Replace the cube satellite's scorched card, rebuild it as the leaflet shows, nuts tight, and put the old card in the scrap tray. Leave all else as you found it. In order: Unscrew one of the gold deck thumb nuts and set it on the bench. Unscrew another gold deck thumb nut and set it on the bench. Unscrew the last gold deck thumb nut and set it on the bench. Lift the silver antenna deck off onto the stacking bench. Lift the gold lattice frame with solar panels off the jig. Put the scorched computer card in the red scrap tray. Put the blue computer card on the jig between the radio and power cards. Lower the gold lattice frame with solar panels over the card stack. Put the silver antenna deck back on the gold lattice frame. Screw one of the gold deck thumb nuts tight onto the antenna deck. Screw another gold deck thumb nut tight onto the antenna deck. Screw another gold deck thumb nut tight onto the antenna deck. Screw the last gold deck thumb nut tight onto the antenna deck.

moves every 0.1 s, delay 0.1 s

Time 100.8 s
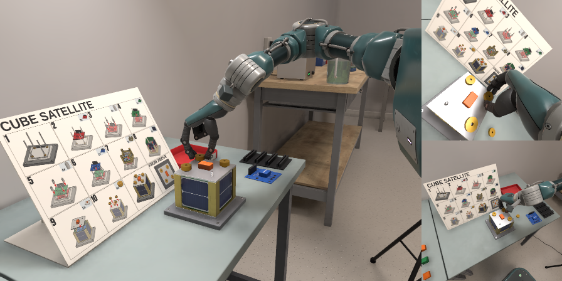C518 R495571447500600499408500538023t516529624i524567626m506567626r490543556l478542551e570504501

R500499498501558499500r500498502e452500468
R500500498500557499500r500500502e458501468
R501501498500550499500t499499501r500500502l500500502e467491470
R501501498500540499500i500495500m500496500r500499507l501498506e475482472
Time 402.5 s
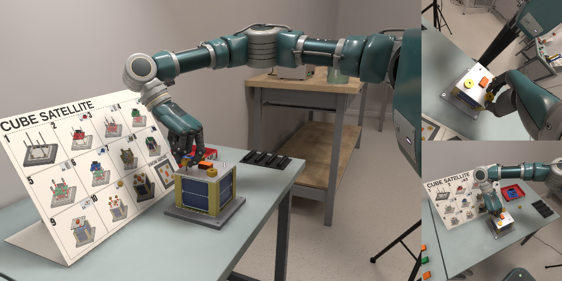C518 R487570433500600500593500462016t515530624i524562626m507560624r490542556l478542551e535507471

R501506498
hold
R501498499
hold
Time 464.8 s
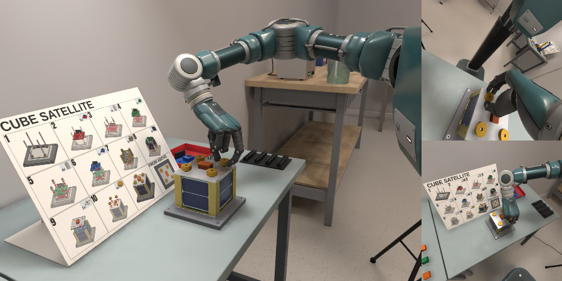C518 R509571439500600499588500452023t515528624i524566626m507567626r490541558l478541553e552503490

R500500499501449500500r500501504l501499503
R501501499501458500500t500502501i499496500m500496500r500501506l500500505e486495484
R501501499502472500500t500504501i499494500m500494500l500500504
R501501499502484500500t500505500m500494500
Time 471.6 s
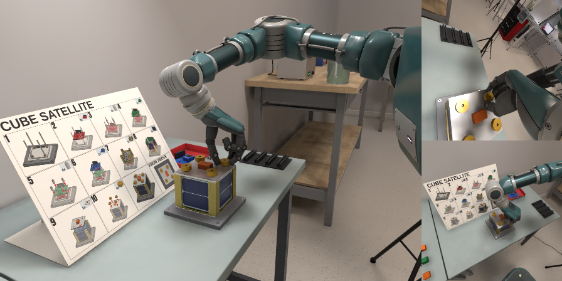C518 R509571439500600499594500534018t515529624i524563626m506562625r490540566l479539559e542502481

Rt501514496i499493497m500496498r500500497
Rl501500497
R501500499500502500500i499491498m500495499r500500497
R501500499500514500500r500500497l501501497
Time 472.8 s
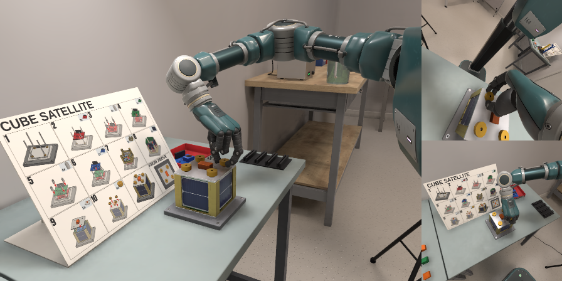C518 R509571439501600500579500439016t513531624i524562626m506563625r490541557l479540552e554505492

R501500500500549500500t504512497i498492497r500501499l500501499
R501501500500550500500e540498521
R501501500500549500500
R501500500499545501500
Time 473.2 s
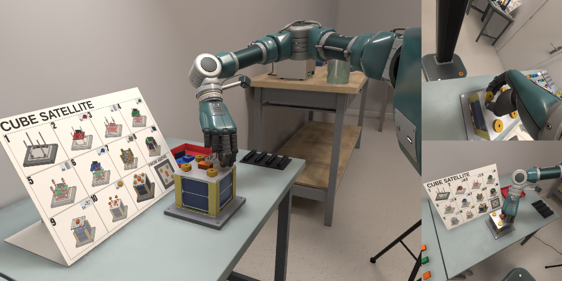C518 R509572439501600500522500403016t514531624i524563626m506563625r490542556l478542551e569505501

R501500499499536501500t503509498i499493498m500496499
R501500499500509501500t501503499i500498499m500499499e507498502
R501500499501480501500t500499500i500501500m500501500
R500499499501457500500t500499500m500501500
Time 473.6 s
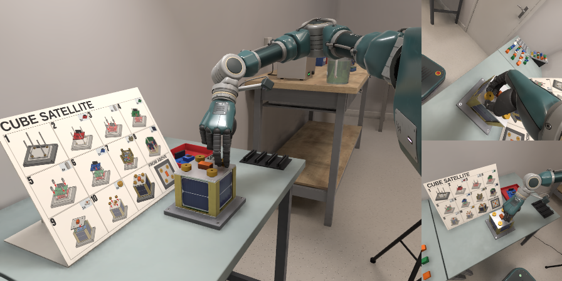C518 R510572439500600500478500403017t515531624i524564626m507563625r490542556l478542550e579503504

R501498498501446500500t499498500i500501500m500502500e458505482
R501498498500442500500t499498500e453501476
R501498498500441500500
R501498498501441500500e457500471
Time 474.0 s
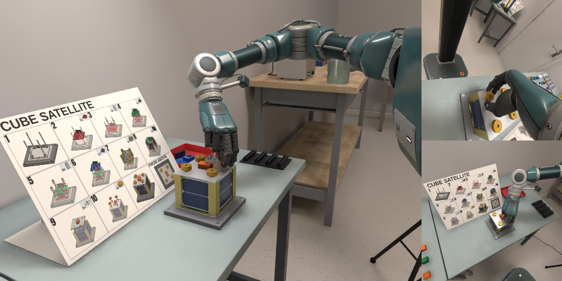C518 R509571439500600500544500410022t515529624i524566626m506566625r490542556l478542550e564504498

R500499498501441500500e461497470
R500499498501441500500
R501500498501443500500e473495474
R501501498501449501500
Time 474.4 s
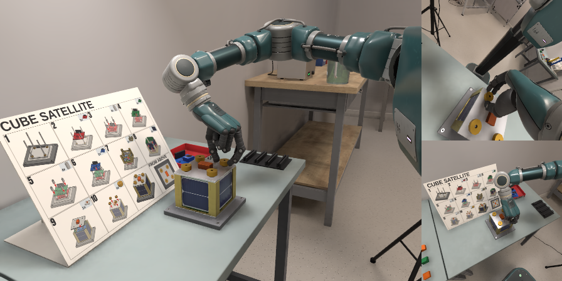C518 R509571439500600499596500471022t514529624i524566626m506566625r490542556l478542550e549504487

R501501499502459501500t501502501i499496500m500498501r500498510l501497509
R501501499501472500500t501504501i499494500m500496501
R500501499501486500500t501504500m500495500
R500501499501506500500t500504499i500498499m500499499e500500500
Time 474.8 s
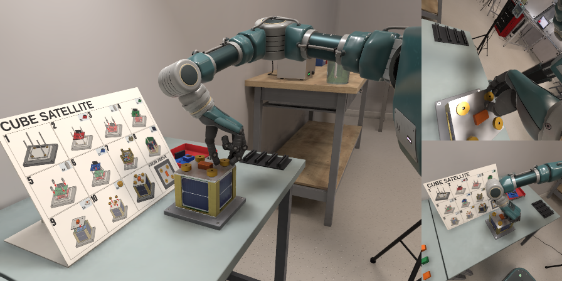C518 R509571439500600500596500529019t515529625i524563626m506564626r490540564l479539558e543503481

R500501499500525500500t500509497i499496498m500497498r500500498l500501499
R500501500500539500500t501514495i499493497m499494497r500500497l501500497e511502512
R501501499500546500500r500500497l501500497
R501500499500549500500r500500497l501500497
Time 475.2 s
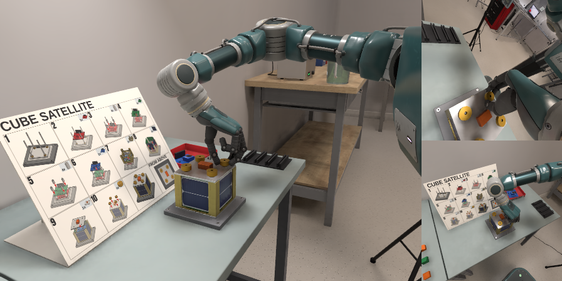C518 R509572439500600500600500503017t514531624i524562625m506564625r490540564l479539558e545503483

R501500499499550500500r500500497e526504524
R501500499499550501500r500500497l500500498
R501500499500549500500t502510498i498495499r500500497l500500498
R501500499500549500500t502509498m501495498l500501498e535503524
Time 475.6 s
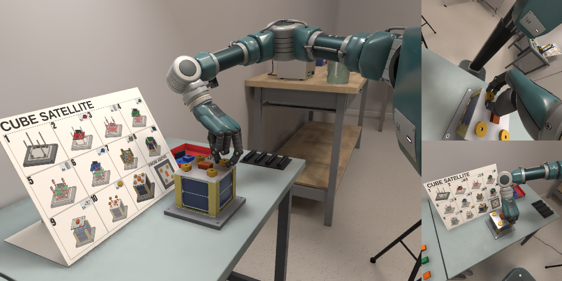C518 R509572439500600500579500439016t514532624i524562625m506564625r490540560l479539555e554505492

R501500499500549500500t501508498i499496499m501496498r500501498l500501498
R501500500499549501500t501509497i499495498e540498521
R501500500499548501500t501511497i499494498m500495498r499501499l500501499
R500500499499545500500t502509497r499501499l500501499
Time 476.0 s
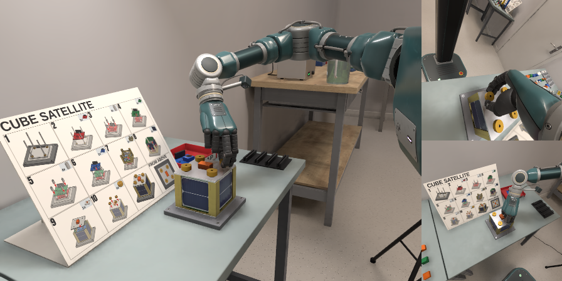C518 R510572439500600500522500403017t514531624i524562625m507564625r491541558l479540552e569505501

R500500499499536500500t501507498i499496499m500495499e527494509
R500499499500509500500t500502500i500499500m500499500r501500500
R500499499501480501500t500499500i500501500m500501500l500499501
R499499499501457500500t500499500i500501500m500501500
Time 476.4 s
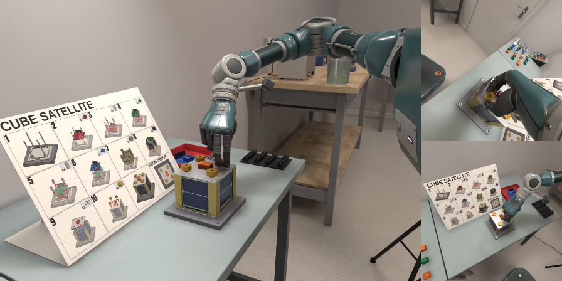C518 R510572439500600500478500402018t514531624i524563625m507565625r490542557l478541551e579503504

R500498499500447500500t499499500i500501500m500502500e458505482
R501497498500442500500
R501497498501441500500t500499500m500500499e453499472
R501499498501440500500i499499499
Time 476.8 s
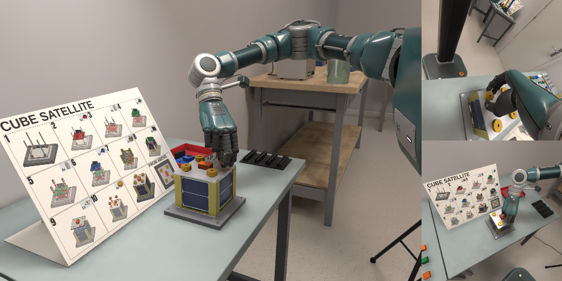C518 R509571439500600500543500410022t514530624i525566626m507567625r491541557l478540552e564505498

R501499497501440500500e461497470
R501499498501440500500
R501499498501442500500e472493473
R501500498501449499500
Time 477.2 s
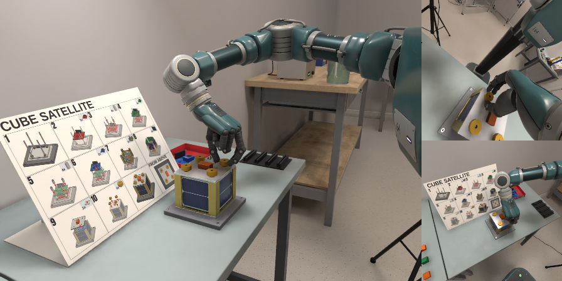C518 R509571439499600499596501471022t514529624i524565625m507566624r491541557l478540552e549504487

R501501499502458500500t501501501i500499501m500499501r499499509l501499507
R501501499501472500500t501504501i500497501m500497501
R501501499501484500500i500496500m500496500
R500501499501493500500t500502500i500498500m500499500
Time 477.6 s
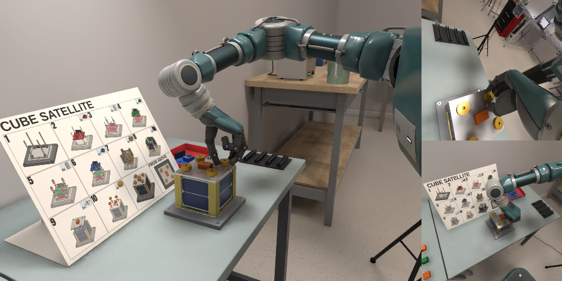C518 R509571439500600499596500529020t515529625i524565626m507565625r490540564l479539558e543503481

Rt500507498i499496499m500498499
Rt501513496i499494498m500496498r500500497l500500498
R501500499t501515495i499492497m499494497
Rr500500497l501500497
